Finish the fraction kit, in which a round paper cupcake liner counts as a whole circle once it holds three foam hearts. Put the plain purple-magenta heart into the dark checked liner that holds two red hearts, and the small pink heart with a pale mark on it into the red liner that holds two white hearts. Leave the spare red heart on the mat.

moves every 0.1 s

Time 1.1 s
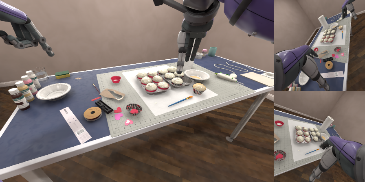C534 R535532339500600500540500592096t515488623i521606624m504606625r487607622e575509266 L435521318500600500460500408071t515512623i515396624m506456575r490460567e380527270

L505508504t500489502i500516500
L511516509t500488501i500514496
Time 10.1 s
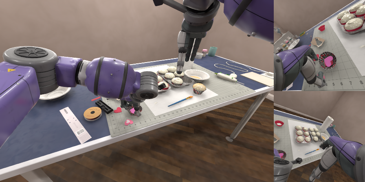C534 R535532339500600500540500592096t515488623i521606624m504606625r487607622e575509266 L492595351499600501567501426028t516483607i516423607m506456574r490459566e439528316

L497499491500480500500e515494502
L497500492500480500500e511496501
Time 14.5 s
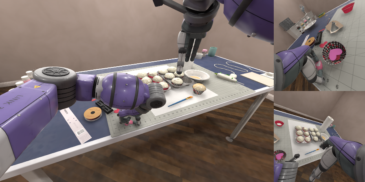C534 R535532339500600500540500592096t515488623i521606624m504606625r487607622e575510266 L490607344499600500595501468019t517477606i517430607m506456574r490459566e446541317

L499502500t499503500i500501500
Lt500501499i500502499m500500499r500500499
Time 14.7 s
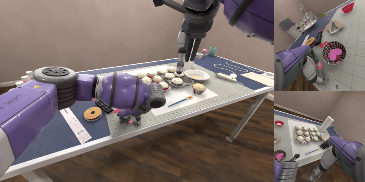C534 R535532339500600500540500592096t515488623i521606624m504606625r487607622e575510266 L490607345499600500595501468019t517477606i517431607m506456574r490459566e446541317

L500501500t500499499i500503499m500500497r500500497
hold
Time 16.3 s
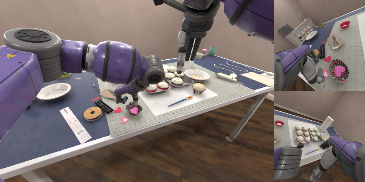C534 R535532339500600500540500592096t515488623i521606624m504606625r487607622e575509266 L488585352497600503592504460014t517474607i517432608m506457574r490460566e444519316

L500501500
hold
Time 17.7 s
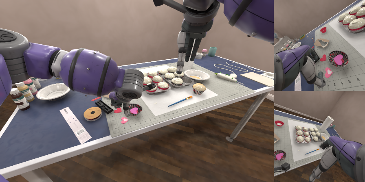C534 R535532339500600500540500592096t515488623i521606624m504606625r487607622e575510266 L483591348498600502554503416028t516483607i516423608m506456574r490460566e428519312

L499510499499519499500e483509495
L499511499500519500500
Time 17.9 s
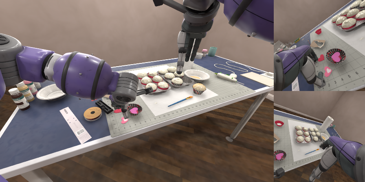C534 R535532339500600500540500592096t515488623i521606624m504606625r487607622e575509266 L483593348499600502541502409028t516483607i516423608m506456574r490460566e424520311

L500511500500518500500
L500510500499516499500
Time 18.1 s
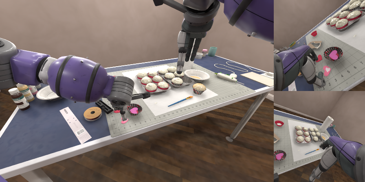C534 R535532339500600500540500592096t515488623i521606624m504606625r487607622e575509266 L483595348499600502529502404028t516483607i516423608m506456574r490460566e421521310

L500508500499513499500
L499505500500508500500
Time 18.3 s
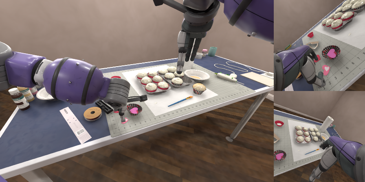C534 R535532339500600500540500592096t515488623i521606624m504606625r487607622e575509266 L483596348500600501521501402028t516483607i516423608m506456574r490460566e418522309

L500502500500504500500
L500501500500502500500
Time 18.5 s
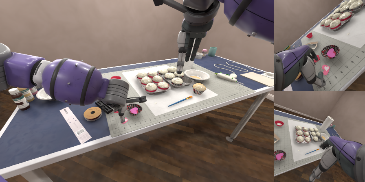C534 R535532339500600500540500592096t515488623i521606624m504606625r487607622e575509266 L482597348500600501519501402028t516483607i516423608m506456574r490460566e418522309

hold
hold
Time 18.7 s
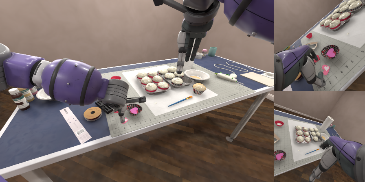C534 R535532339500600500540500592096t515488623i521606624m504606625r487607622e575509266 L482597348500600501518501402028t516483607i516423608m506456574r490460566e417522309

L500505500
L500510500500501500500
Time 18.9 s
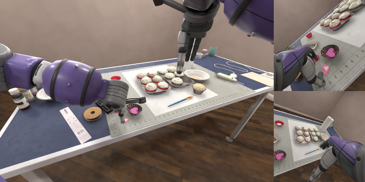C534 R535532339500600500540500592096t515488623i521606624m504606625r487607622e575509266 L482598348500600501518501402028t516483607i516423608m506456574r490460566e417522309

L500517500
L500520500500501500500
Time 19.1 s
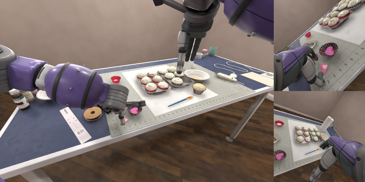C534 R535532339500600500540500592096t515488623i521606624m504606625r487607622e575509266 L482602348499600501517501401028t516483607i516423608m506456574r490460566e418524309

L501517500
L501512500
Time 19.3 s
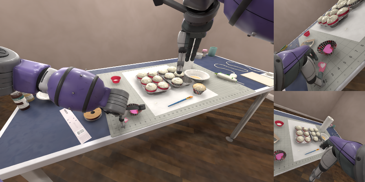C534 R535532339500600500540500592096t515488623i521606624m504606625r487607622e575509266 L483605348500600501517501401028t516483607i516423608m506456574r490460566e419525310

L500508500
L500506500
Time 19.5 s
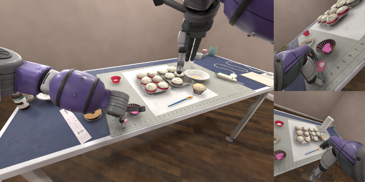C534 R535532339500600500540500592096t515488623i521606624m504606625r487607622e575509266 L483607348499600501517501401028t516483607i516423608m506456574r490460566e419526310

L500503500
hold
Lt501500500
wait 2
Lt501495500i500505500
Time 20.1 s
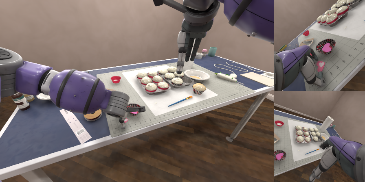C534 R535532339500600500540500592096t515488623i521606624m504606625r487607622e575509266 L483607348500600501517501401028t515483607i516423608m506456574r490460566e420526310

hold
Lt501495500
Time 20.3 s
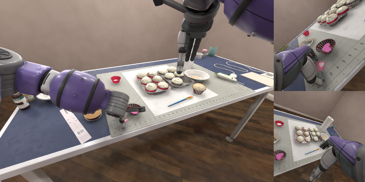C534 R535532339500600500540500592096t515488623i521606624m504606625r487607622e575509266 L483607348500600501517501401024t516480607i516426608m506456574r490460566e420526310

Lt501497500i501505500
hold
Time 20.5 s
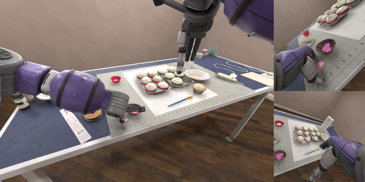C534 R535532339500600500540500592096t515488623i521606624m504606625r487607622e575509266 L483607348500600501517501401021t516479606i517428608m506456574r490460566e420526310

Lt500501500i500501500
Lt500501500i500501500m500500499
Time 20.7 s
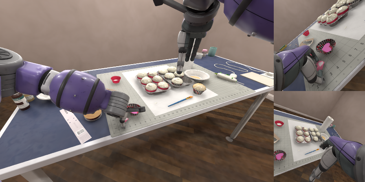C534 R535532339500600500540500592096t515488623i521606624m504606625r487607622e575509266 L483607348500600501517501401019t516478606i517430607m506456574r490460566e420526310

Lt500498499i500503499m500500497r500500498
Lt501497499i501504499r500500497
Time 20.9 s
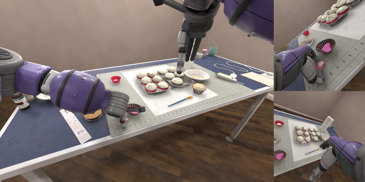C534 R535532339500600500540500592096t515488623i521606624m504606625r487607622e575509266 L483607348500600501517501401019t516478606i517431607m506456573r490460566e420526310

Lm500500497
Lt500496500i500504500m500500497r500500497
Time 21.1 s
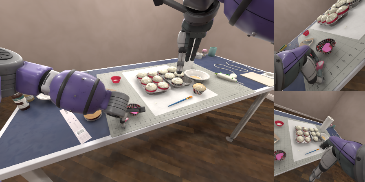C534 R535532339500600500540500592096t515488623i521606624m504606625r487607622e575509266 L483607348500600501517501401016t517476605i518433607m506456571r490460563e420526310

Lt500496500i500503500m500500497r500500497
Lt500495499i500503499m500500497
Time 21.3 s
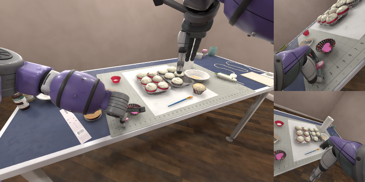C534 R535532339500600500540500592096t515488623i521606624m504606625r487607622e575509266 L483607348500600501517501401013t517474605i518435607m506456569r490460562e420526310

L500498500t500499500i500499500m500500497r500500497
L500493500t500502501i499496501r500499499
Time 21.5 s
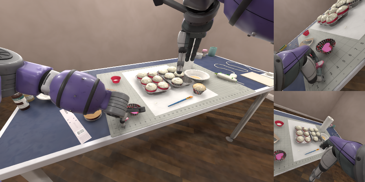C534 R535532339500600500540500592096t515488623i521606624m504606625r487607622e575509266 L483607347500600501517501401010t517472605i518436606m506456568r490460560e420526310

L500483500m500500502r500499501
L500473500m500500504r500500504
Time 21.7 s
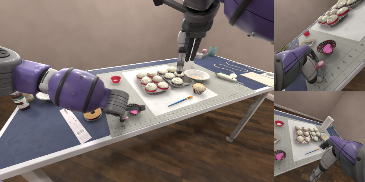C534 R535532339500600500540500592096t515488623i521606624m504606625r487607622e575509266 L483604347500600501517501401014t517474606i517433607m506456567r490459560e419525310

L499463504m500500505
L497455511501500500500t500499500r500500503
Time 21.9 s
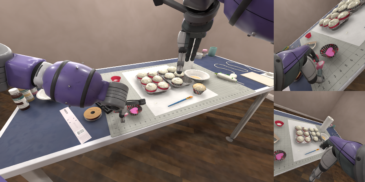C534 R535532339500600500540500592096t515488623i521606624m504606625r487607622e575509266 L482597348500600501517501401015t517475606i517432608m506456570r490460563e417522309

L493455522503500500500i500501500
L490462535505500501500t500498500
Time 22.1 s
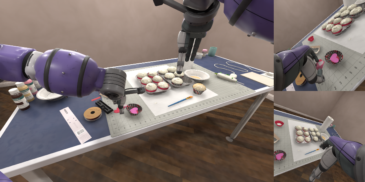C534 R535532339500600500540500592096t515488623i521606624m504606625r487607622e575509266 L481587352500600503517503401015t517474606i517432608m506456572r490459564e415518307

L487471545506499501500m500500499r500500499
L486477548507499501500t500499500e501498500
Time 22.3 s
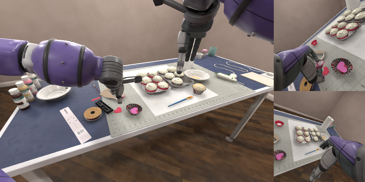C534 R535532339500600500540500592096t515488623i521606624m504606625r487607622e575509266 L479581361499600507517507402014t517473606i517433608m506456572r490459564e415516306

L485479550507499502500e503501502
L485481550507499502500t500501500r500500501
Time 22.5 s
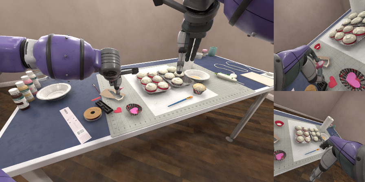C534 R535532339500600500540500592096t515488623i521606624m504606625r487607622e575510266 L476576372498599512518512402013t517473606i517433608m506456571r490459563e415516306

L486480551508500501500m500500501
L487480550508500501500
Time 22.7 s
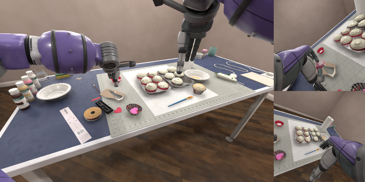C534 R535532339500600500540500592096t515488623i521606624m504606625r487607622e575510266 L472572383497599517518517403014t517474606i517433608m506456571r490459564e417516307

L486480550508499501500
L486481551508499502500m500500501
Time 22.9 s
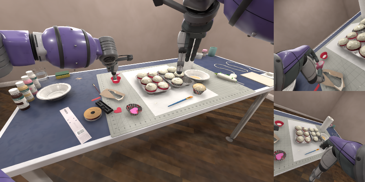C534 R535532339500600500540500592096t515488623i521606624m504606625r487607622e575510266 L469567394496598522518522404014t517474606i517433608m506456572r490459564e420515309

L486481550508499502500
L486481549508500501500r500500501
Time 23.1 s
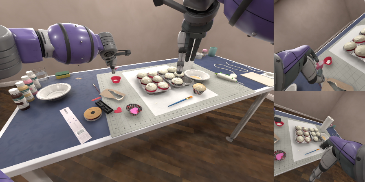C534 R535532339500600500540500592096t515488623i521606624m504606625r487607622e575510266 L466563404494596527518527406014t517474606i517433608m506457572r490459564e425515310

L487481547508500501500m500500501
L488484543507499501500
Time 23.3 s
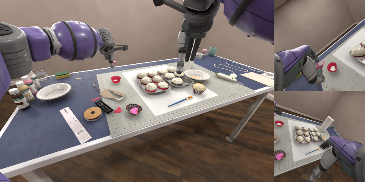C534 R535532339500600500540500592096t515488623i521606624m504606625r487607622e575510266 L463559415494595531518532407014t517474606i517433608m506457572r490459565e430516313

L491486538506499501500
L492489531506500501500
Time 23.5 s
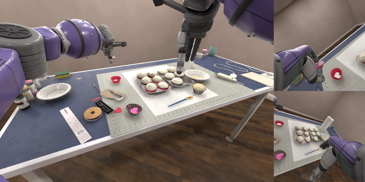C534 R535532339500600500540500592096t515488623i521606624m504606625r487607622e575510266 L461556423493593535519535408014t517474606i517433608m506457573r490459565e437518315

Re500499500 L496490523505500501500e526515506
L498493515e521518504
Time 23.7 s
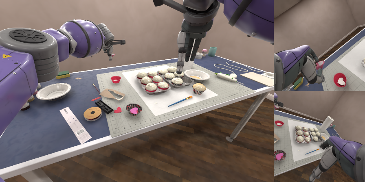C534 R535532339500600500540500592096t515488623i521606624m504606625r487607622e575509266 L460553428493592538518539410014t517474606i517433608m506457573r490459565e443520316

L498500508e513515502
L498502503e504509501
